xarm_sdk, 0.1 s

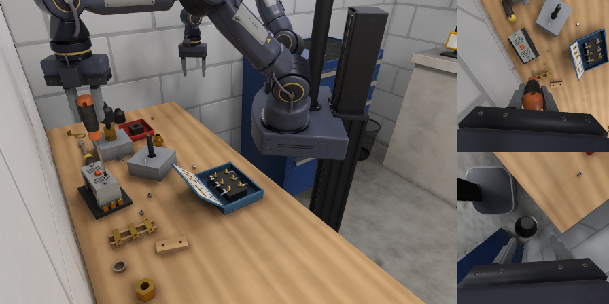R 443 -186 1004, 0 0 -100, 100 6 0, 70. L 488 538 1144, 0 0 -100, -98 -21 0, 32. Base. Camera 120 1081 1425, 12 -84 -53, -99 -14 0
right.set_servo_cartesian([443.0, -186.1, 1004.1, -180.0, -0.2, 93.4])
right.set_gripper_position(538)
left.set_servo_cartesian([487.6, 537.6, 1144.4, 180.0, 0.0, -78.1])
left.set_gripper_position(251)
base.move(0.0, 0.0, 0.0)

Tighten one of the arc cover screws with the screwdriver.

right.set_servo_cartesian([443.0, -185.8, 1004.2, -179.9, -0.1, 93.5])
left.set_servo_cartesian([487.2, 538.2, 1144.6, 180.0, -0.1, -78.1])
left.set_gripper_position(1)
base.move(-2.3, -4.6, -2.4)
